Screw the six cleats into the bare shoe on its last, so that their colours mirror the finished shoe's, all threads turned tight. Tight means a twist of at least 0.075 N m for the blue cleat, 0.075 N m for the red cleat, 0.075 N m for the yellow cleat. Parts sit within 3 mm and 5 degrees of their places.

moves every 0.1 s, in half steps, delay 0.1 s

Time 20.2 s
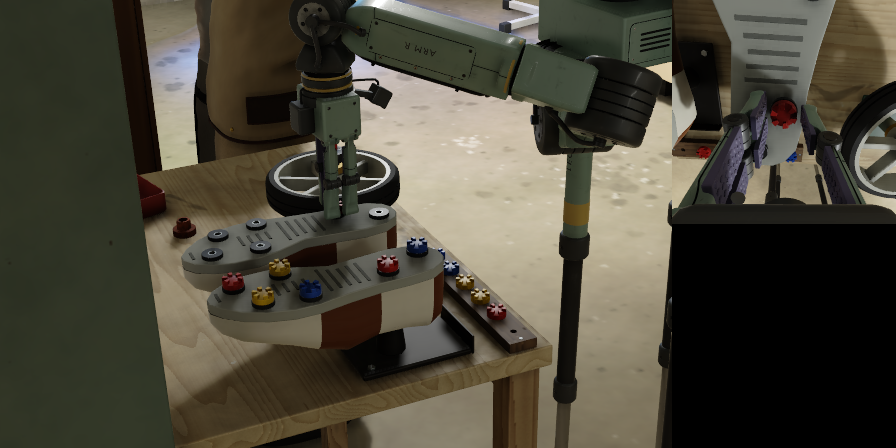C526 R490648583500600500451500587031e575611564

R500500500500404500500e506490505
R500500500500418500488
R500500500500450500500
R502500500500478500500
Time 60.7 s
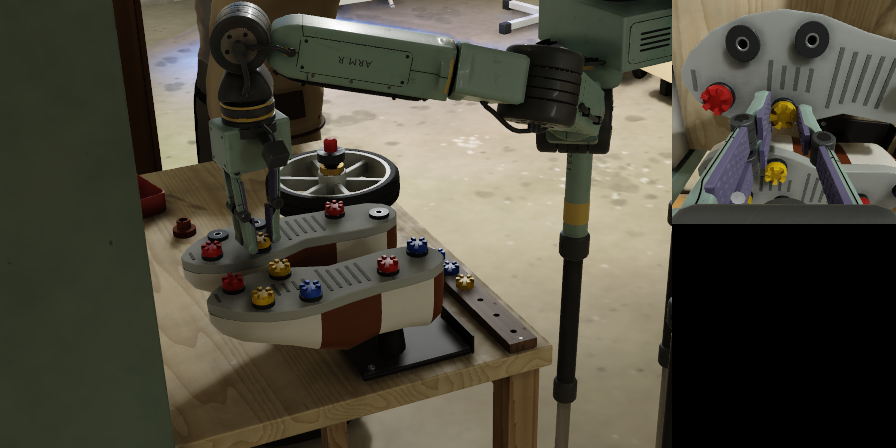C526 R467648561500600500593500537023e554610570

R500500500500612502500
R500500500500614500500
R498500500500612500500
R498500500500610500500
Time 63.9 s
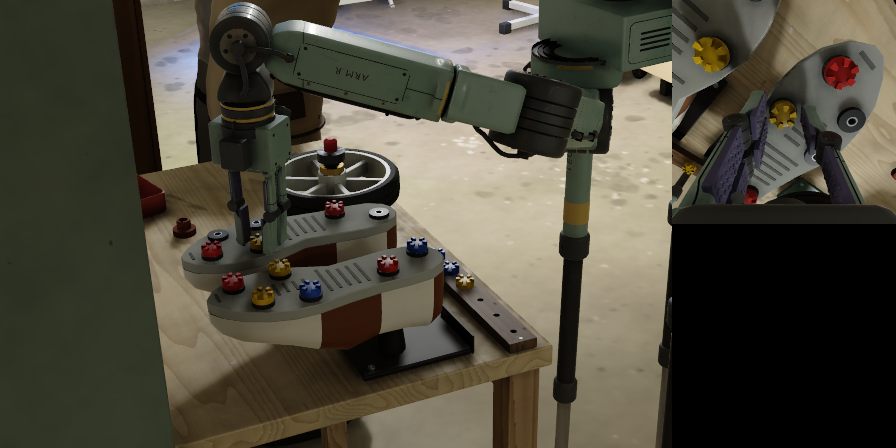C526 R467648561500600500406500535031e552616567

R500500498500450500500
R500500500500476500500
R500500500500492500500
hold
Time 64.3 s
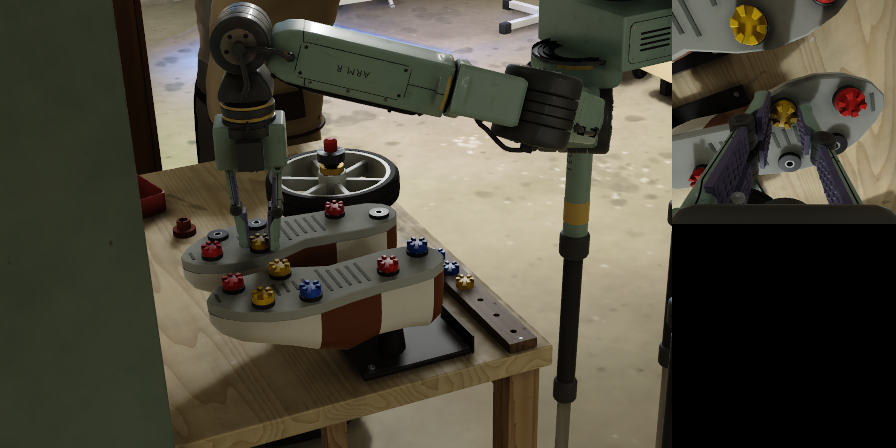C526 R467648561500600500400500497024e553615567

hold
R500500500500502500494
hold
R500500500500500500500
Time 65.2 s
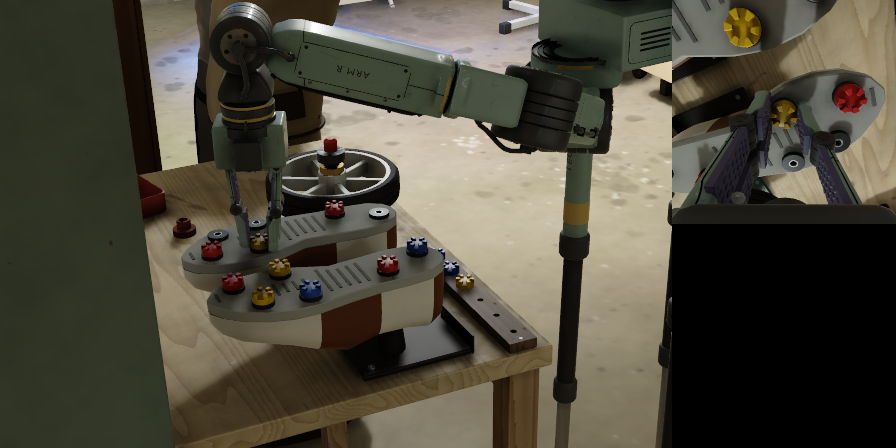C526 R467648561500600500401500511023e553615567

R500500500500600500500
R500500500500596500500
R500500500500586500500
R500500500500572500500
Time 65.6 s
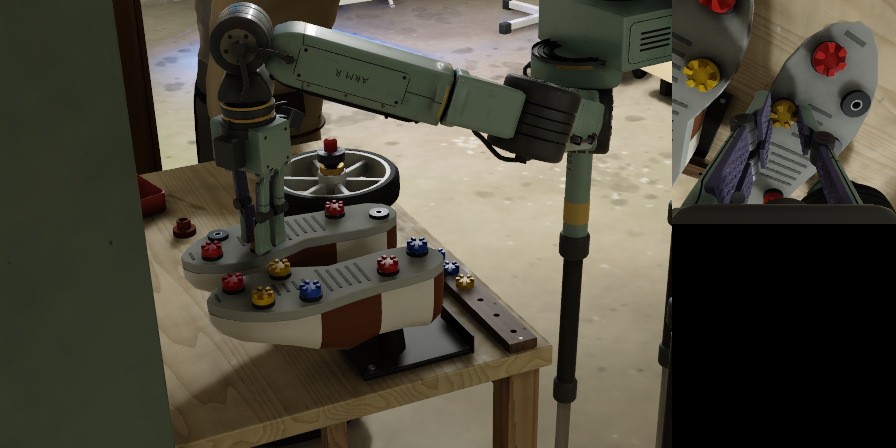C526 R467648561500600500435500576023e552618566

R500500500500558500500
R500500500500546500500
R500500500500534500500
R500500500500520500500
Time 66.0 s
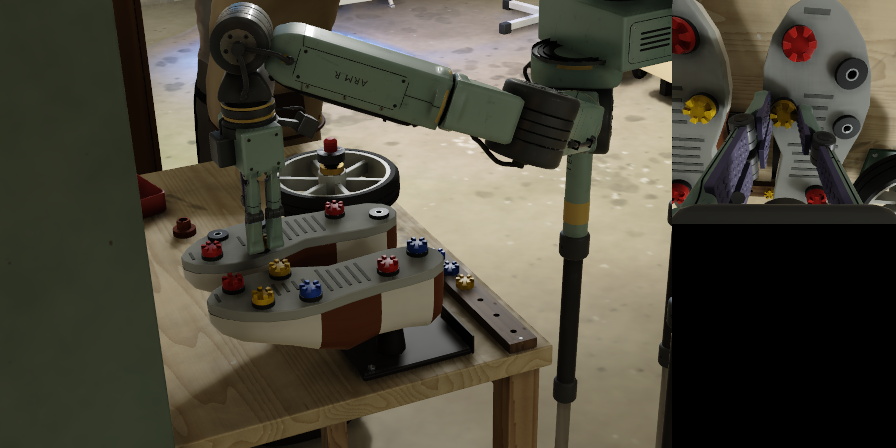C526 R467648561500600500462500592023e551619566

R500500500
hold
hold
R500500500500500500510
R500500500500500500508
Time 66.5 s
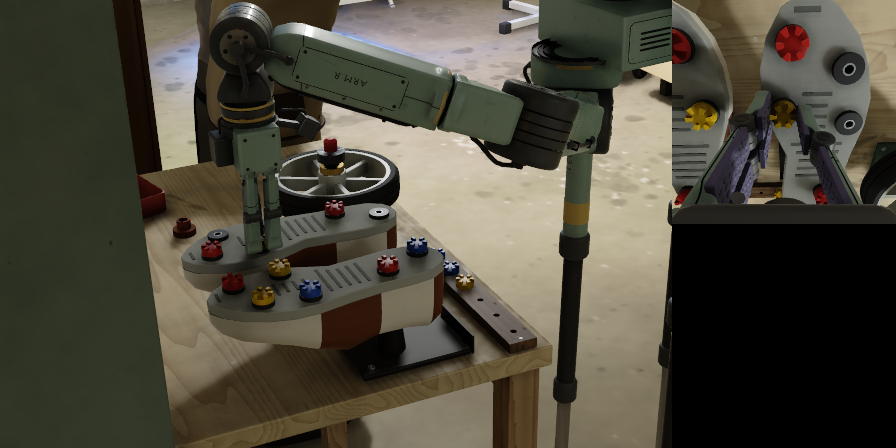C526 R467648561500600500467500594023e551620566

hold
hold
R500488500500494500505
R502470500500484500500
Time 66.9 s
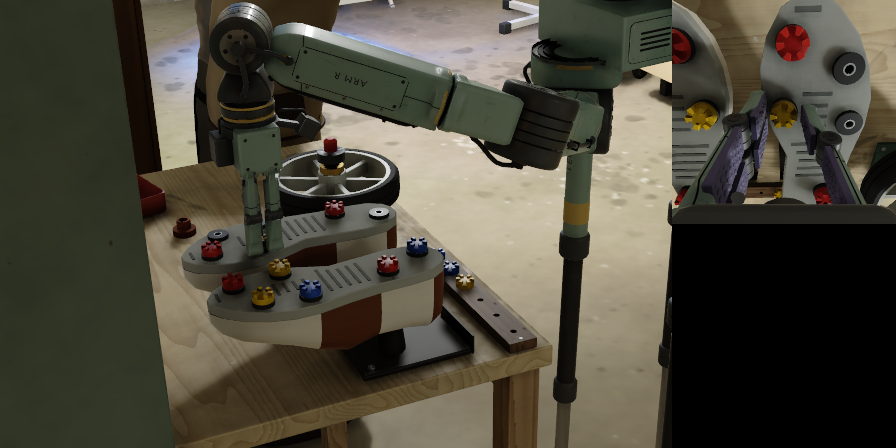C526 R467648561500600500467500594031e551619566

R521456506500470500500
R554460518500456500500
R586470525500446500500
R605486529500444500500
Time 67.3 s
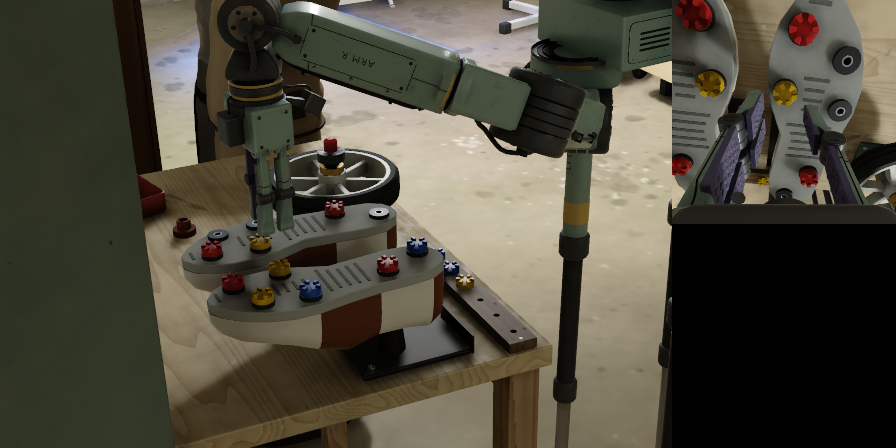C526 R472641562500600500449500586036e555615566

R615496533500444498500
R619500535502444498500e619486493
R617500535502446498500
R617500535502444498500
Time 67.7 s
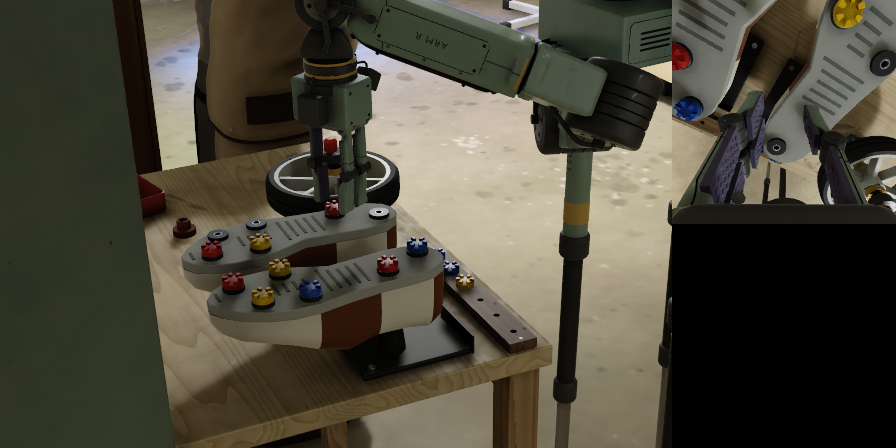C526 R494639569499600499419500559036e578613563

R615504535502446498500
R617508535502444498500
R607530532502444498500e615500533
R588562528502444498500
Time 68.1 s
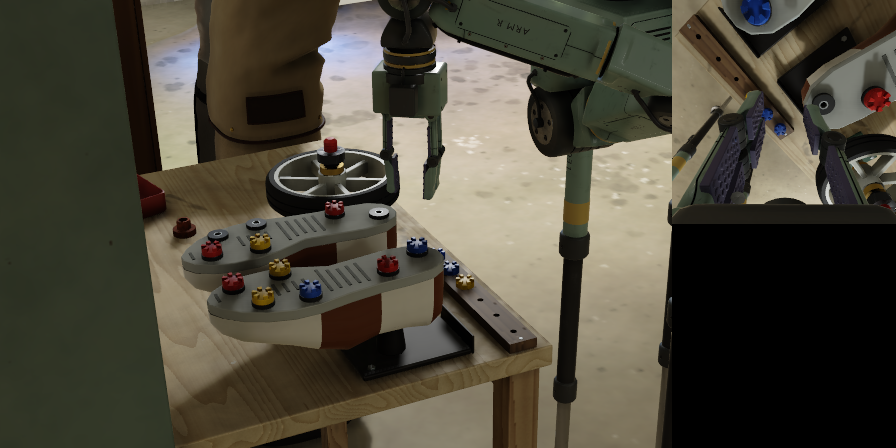C526 R518640577499600499403500523036e602611567

R560588519502444498500
R533598510502446500500
R516594504502452500500
R506582503502462500500e518512504
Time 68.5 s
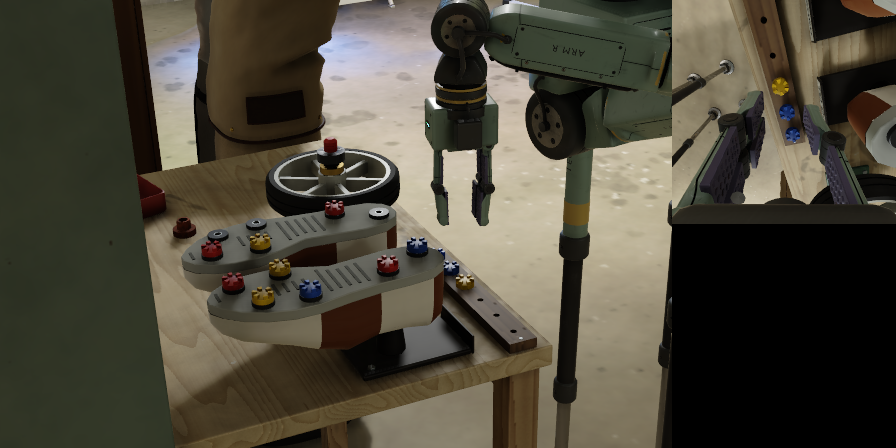C526 R532656581500600499401500483036e620614572

R502564500502476500500e508506503
R500548500e504508498
R500530500500498500500e500510496
hold
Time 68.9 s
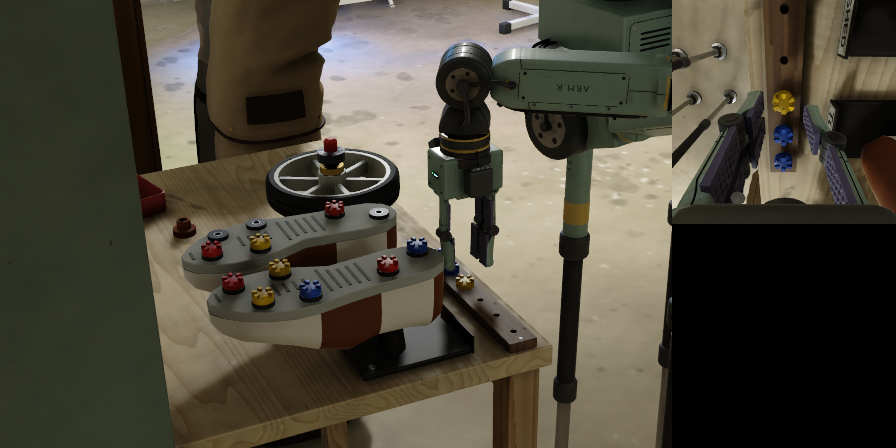C526 R533670581500600500407500464036e622617572

R500502500
hold
hold
R500510500
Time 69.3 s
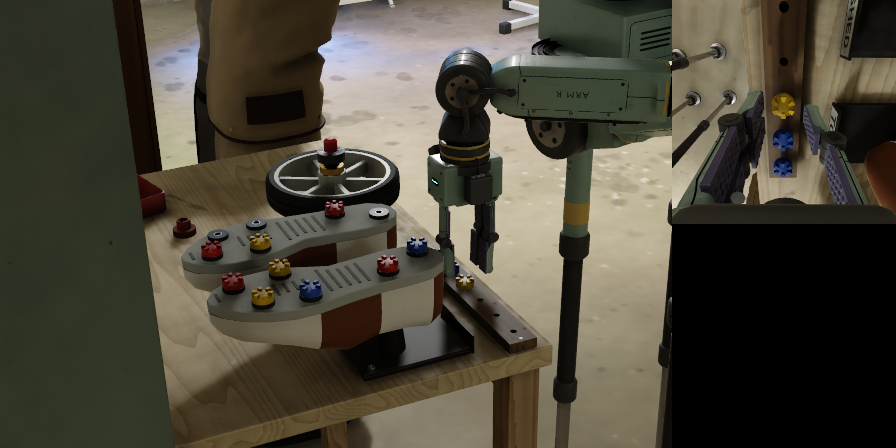C526 R533672581500600500407500464036e622618572

R500518502500498500500
R500522502
R500520500500500500496
R500516500
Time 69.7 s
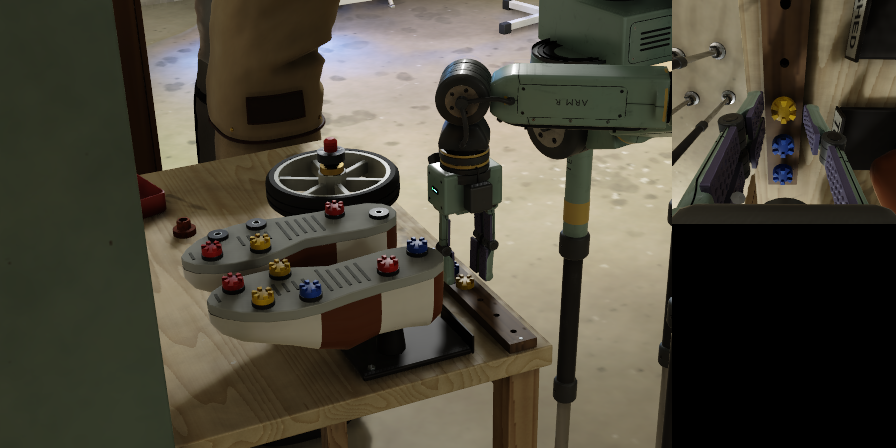C526 R533675581500600500407500464036e622619572

R500510500500500500484
R500504500500496500500
R500502500500494500500
hold
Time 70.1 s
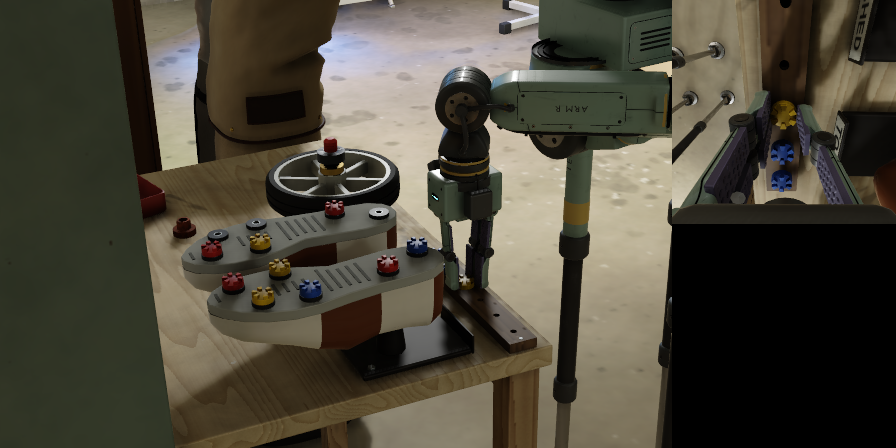C526 R532677581500600500407500462023e622620571

hold
R500500500500500500494
hold
R500492500
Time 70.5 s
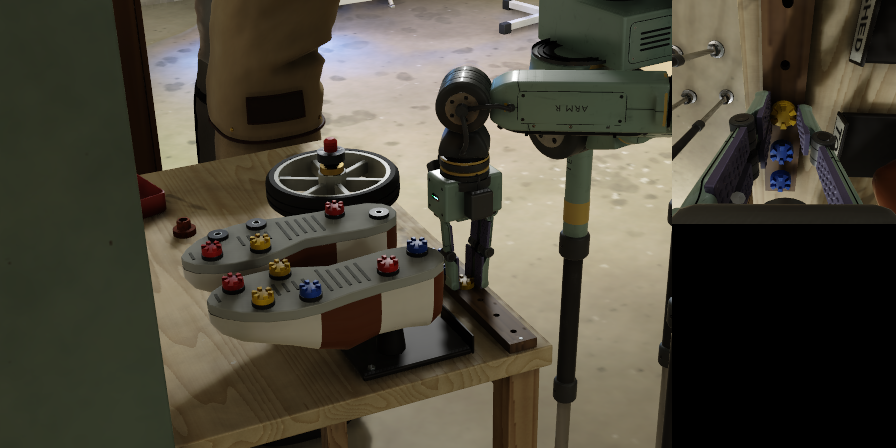C526 R533677581500600500408500461023e622619571

R500476500
R500454500
R500436500
R500420500500488500500
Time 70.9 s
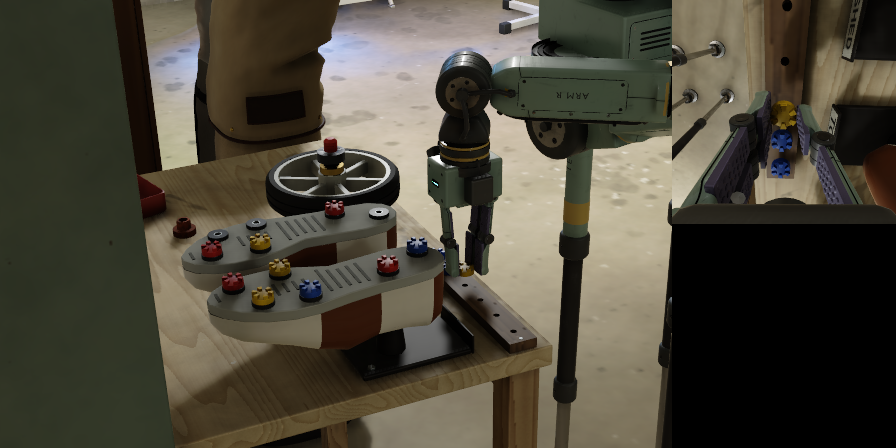C526 R533670581500600500408500461023e622618572

R498410500500468500500e487472507
R492402499500440500500e474484495
R482402498500414498500e459484488
R462408496500396498500e434490475
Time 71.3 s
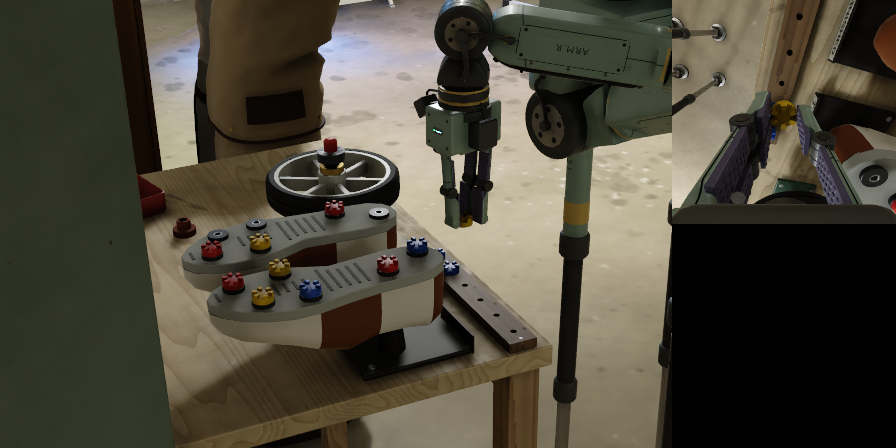C526 R532651581499600500423499436023e620612573

R438424493500390500500e411498464
R419450489500388500500e401492469
R405478488500392500500e403484482
R397494489500390500500e404478492
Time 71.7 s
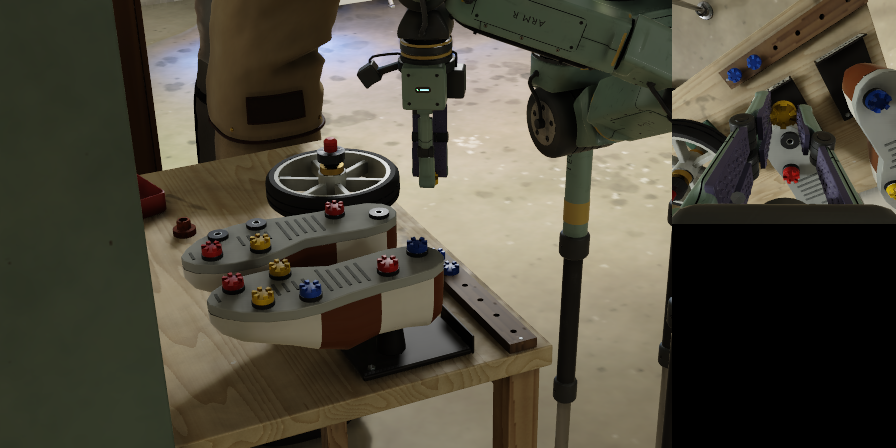C526 R519637579500600500491501400023e604610568

R395502489498390500500e411468504
R395504489498390502500e414466511
R395504489498390502500e410478510
R395502487498390502500e403498506
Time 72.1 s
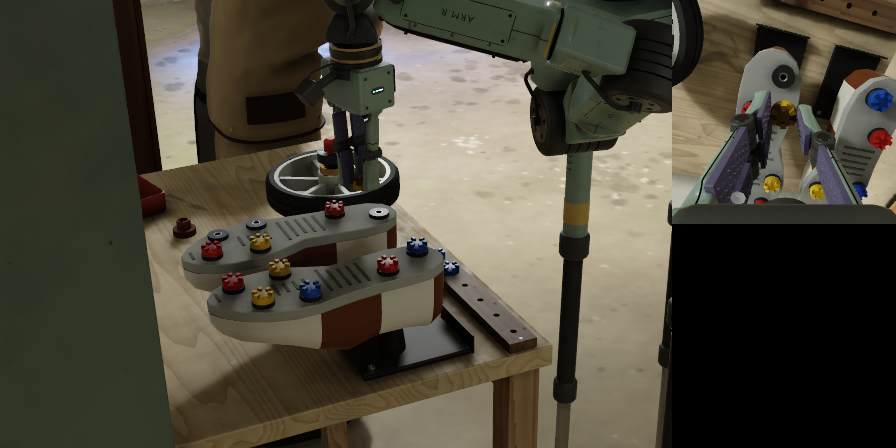C526 R497637577501600501564500423023e585604568

R395504487498390502500e402500510
R395504487498390502500e402506514
R397504489498392502500e403504522
R403504489498392502500e410498531
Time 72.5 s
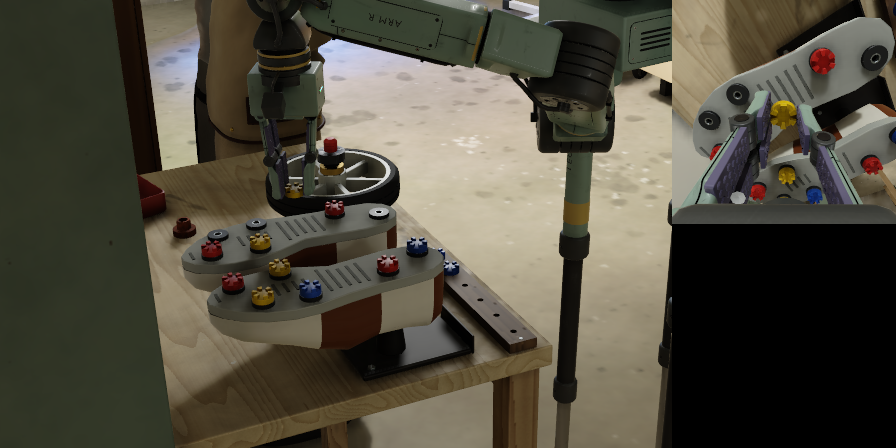C526 R475637574501600501600499491023e564603570

R413504491498390502500
R423502490498388502500
R433502491498390502500
R446502494498402500500
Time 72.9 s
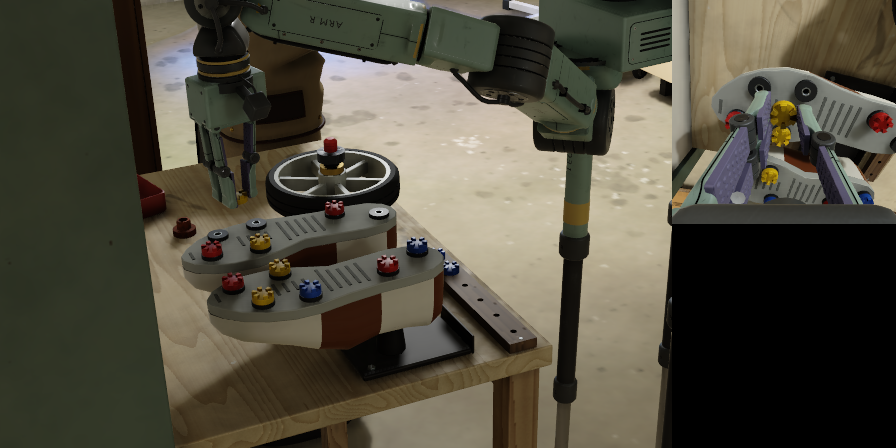C526 R458637572500600501577499564023e546602577

R460502496498422500500
R474502497498450502500
R488502497500476502500
hold
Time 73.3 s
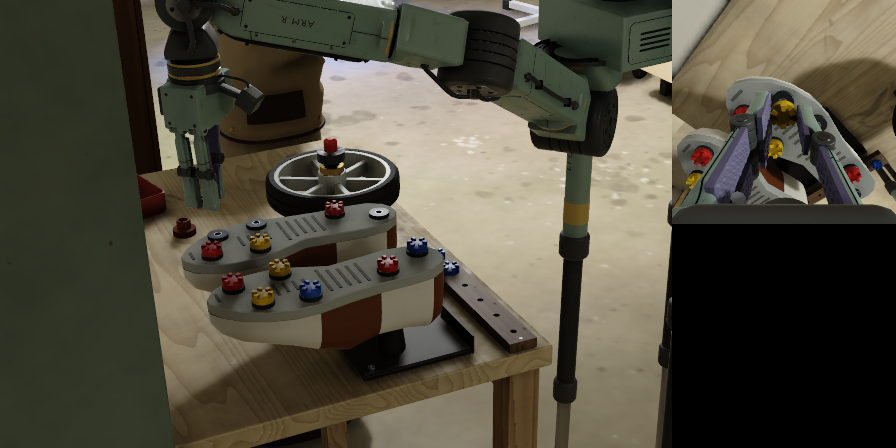C526 R451638571500600500538500592023e537602583

R500500498500500500500
R500500500
R502506500500496500500
R504516498500488500500
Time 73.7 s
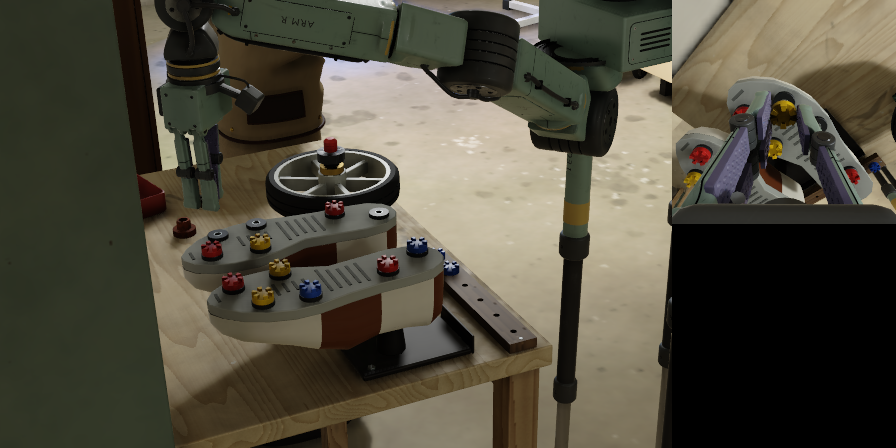C526 R451638571500600500537500593023e537602582

R506526497500482500500
R508530497500480500500
R508528497500482500500
R504524498500488500500
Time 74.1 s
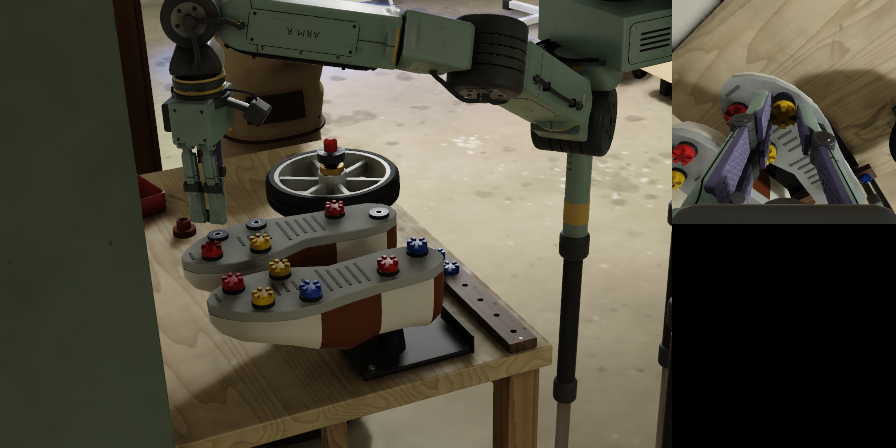C526 R452643571500600500525500597023e540603581

R502518500500494500500
R500514500
R500510500
R500508500
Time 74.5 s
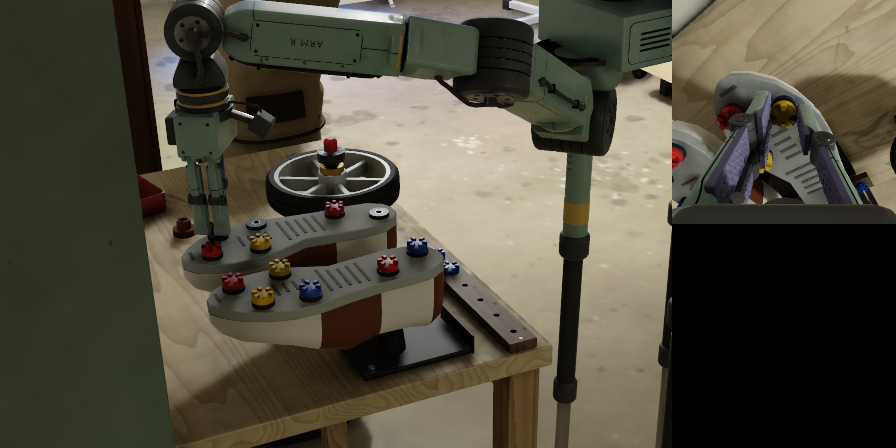C526 R453647570500600500521500598023e541603579

hold
hold
R500502500500530500500
R500502500500564500500
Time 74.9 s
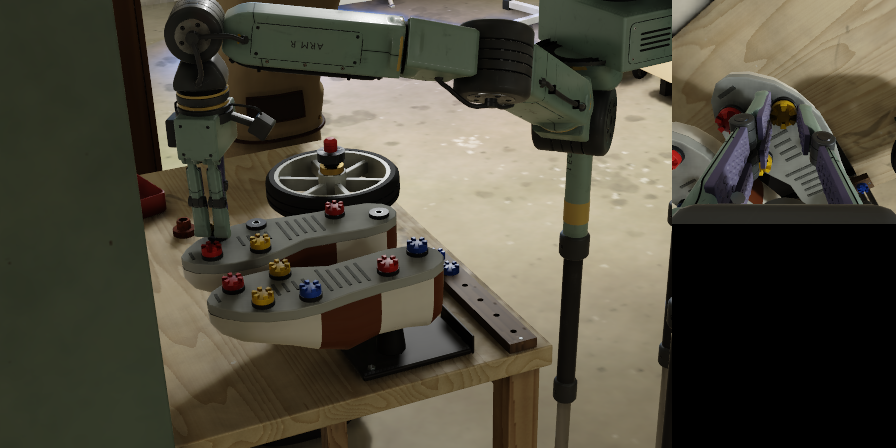C526 R453647571500600500523500597023e541604579

R500502500500590500500
R500502500500606500500
R500502500500614500500
R500502500500612500500
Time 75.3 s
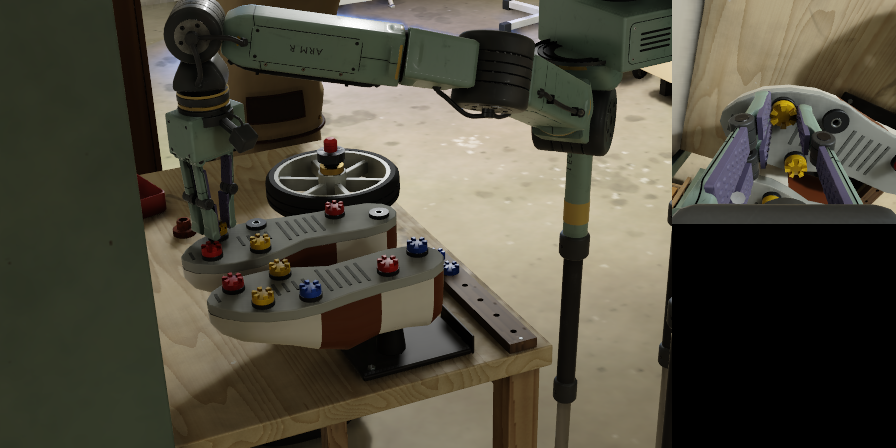C526 R453647571500600500579500561023e541606577

R498502500500612500500
R498502500500614500500
R498502500500614500500
R498502500500614500500
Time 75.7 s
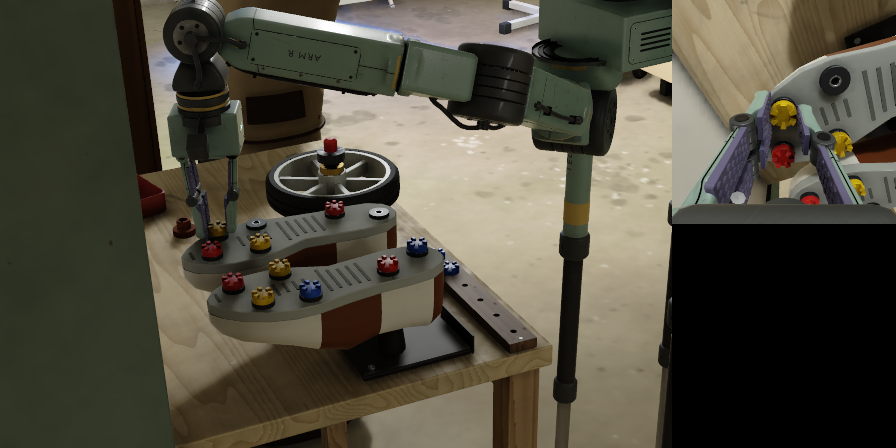C526 R453647570500600500599500485023e540610576

R498502500500612500500
R498502500500612500500
R498502500500612500500
R498502500500614500500
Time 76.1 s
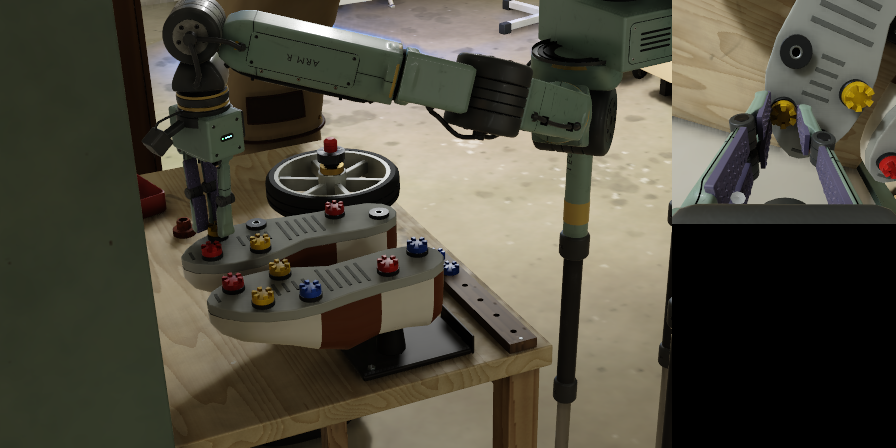C526 R453647570500600500558500418023e539613575

R498502502500616500500
R498502502500614500500
R498502502500616500500
R500502502500612500500
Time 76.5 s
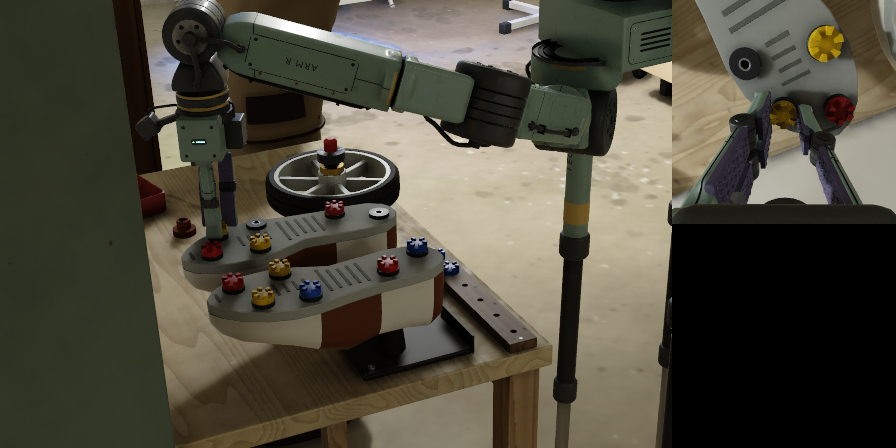C526 R453647570500600500479500402023e538615574

R500502502500614500500
R500502502500612500500
R500502502500614500500
R500502502500614500500
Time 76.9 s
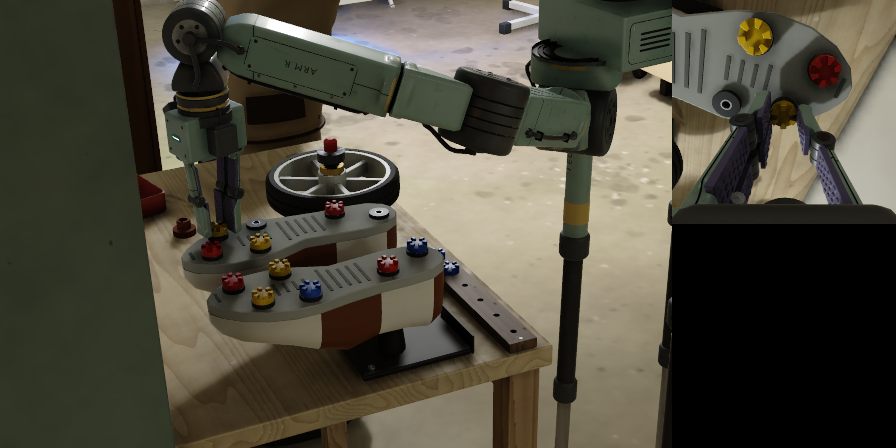C526 R453647570500600500415500448023e538617574

R500502502500614500500
R500502502500614500500e502494500
R500502502500612500500
R500502500500612500500
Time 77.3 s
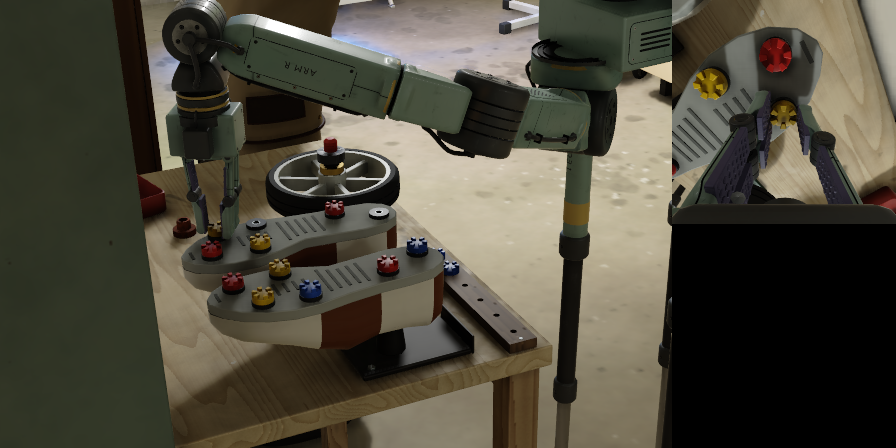C526 R453647570500600500404500527023e537618573

R500502500500614498500
R500502500500610498500
R500502500500600500500
R500502500500582500510
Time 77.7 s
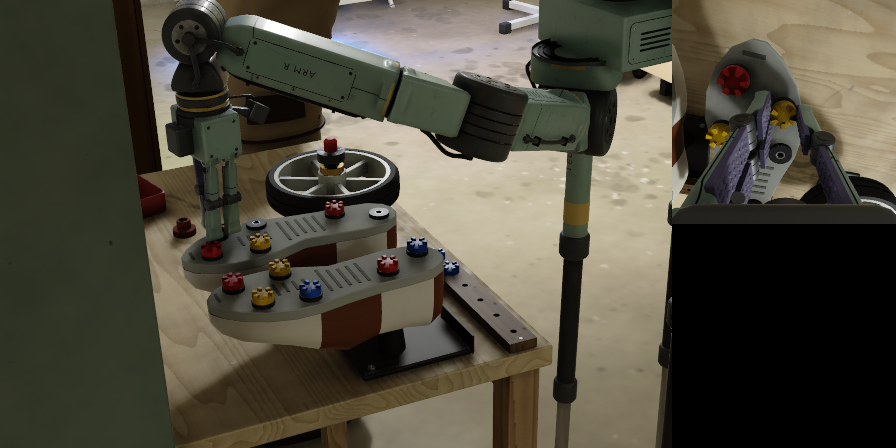C526 R453647570500600500452500588023e537619573

R500502500500546500508
R500500500500506500500
R500498500500466500500
R500498500500436500500
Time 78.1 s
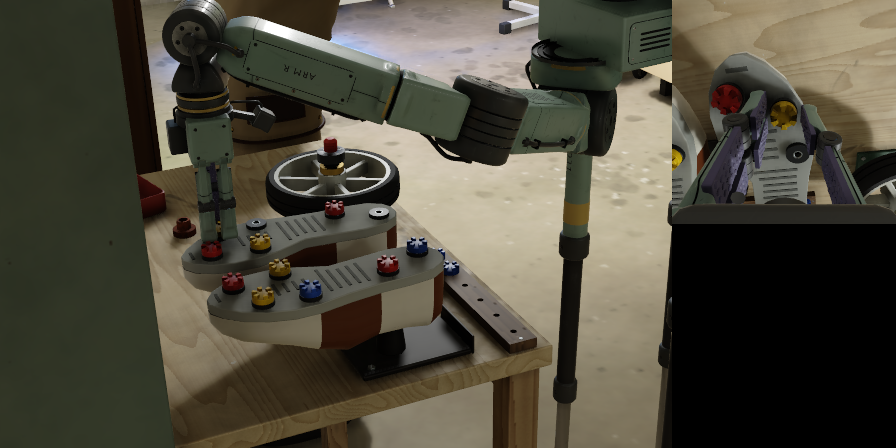C526 R453648570500600500474500597031e537620573

R500500500500410500500
R500500500500394500500
R500500500500390500500
R500500500500390500500
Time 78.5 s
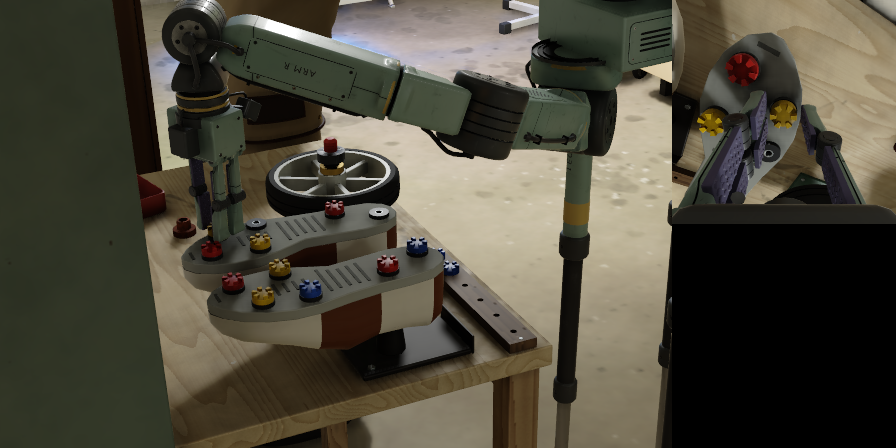C526 R453648571500600500420500560031e537618573

R500500500500388500500
R500500500500388500500
R500500498500388500500
R500500500500390502500
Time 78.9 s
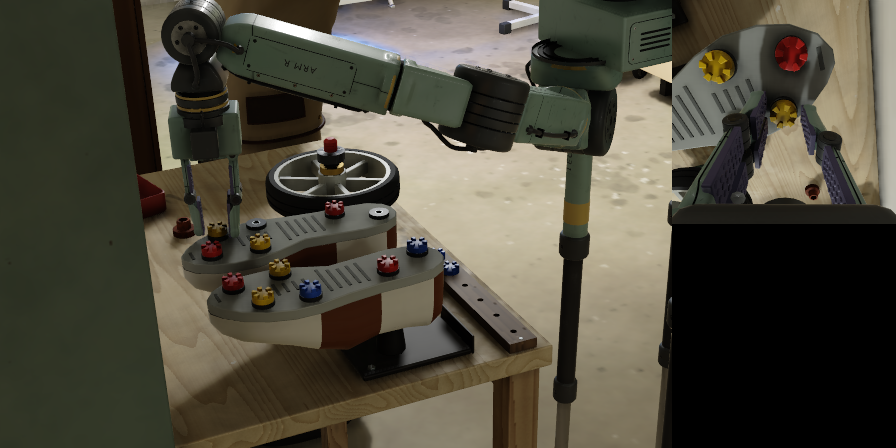C526 R453648571500600500401500484031e538616574

R500500500500390502500
R500500500500386500500
R500500500500386500500
R500500500500390500500
